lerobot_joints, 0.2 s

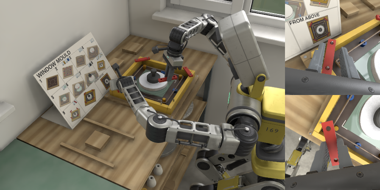R joints 120 32 -86 105 -67 95 41, 389 -75 968, 14 9 -99, 57 -82 1, 19. L joints 96 14 -96 66 -79 30 -5, 642 -80 885, 50 -69 -52, -81 -59 0, 29. Torso joints 219. Base. Camera 162 992 1773, 24 -73 -64, -95 -30 -2
{"right_j1.pos": 120.0, "right_j2.pos": 32.0, "right_j3.pos": -86.3, "right_j4.pos": 104.5, "right_j5.pos": -66.7, "right_j6.pos": 94.6, "right_j7.pos": 41.0, "right_grip.pos": 17, "left_j1.pos": 95.9, "left_j2.pos": 14.1, "left_j3.pos": -95.9, "left_j4.pos": 65.9, "left_j5.pos": -78.9, "left_j6.pos": 29.9, "left_j7.pos": -4.9, "left_grip.pos": 26, "t1.pos": 218.6, "forward.pos": 0.0, "left.pos": 0.0, "turn_left.pos": 0.0}

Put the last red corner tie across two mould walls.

{"right_j1.pos": 116.2, "right_j2.pos": 29.4, "right_j3.pos": -88.4, "right_j4.pos": 109.0, "right_j5.pos": -70.7, "right_j6.pos": 89.1, "right_j7.pos": 46.3, "right_grip.pos": 0, "left_j1.pos": 95.9, "left_j2.pos": 14.1, "left_j3.pos": -95.9, "left_j4.pos": 65.9, "left_j5.pos": -78.9, "left_j6.pos": 29.9, "left_j7.pos": -5.0, "left_grip.pos": 26, "t1.pos": 218.6, "forward.pos": 0.0, "left.pos": 0.0, "turn_left.pos": 0.0}
